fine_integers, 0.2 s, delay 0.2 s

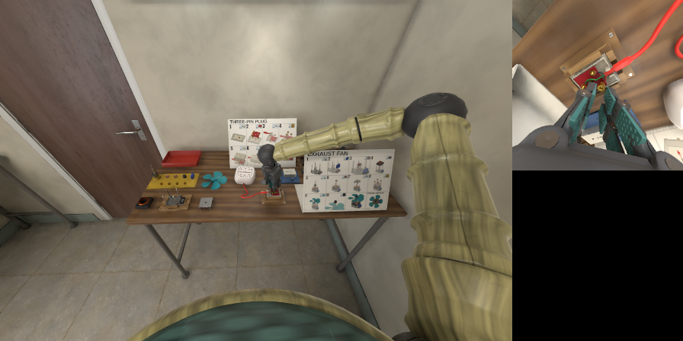R 739 -156 74, 16 -22 -96, 79 61 0, 17. Camera 134 -8 709, 75 -7 -66, -9 -100 0
73855,-15640,7402,12715,25966,-1792,1661

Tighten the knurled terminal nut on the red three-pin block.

74369,-14446,7374,789,28525,-208,1663
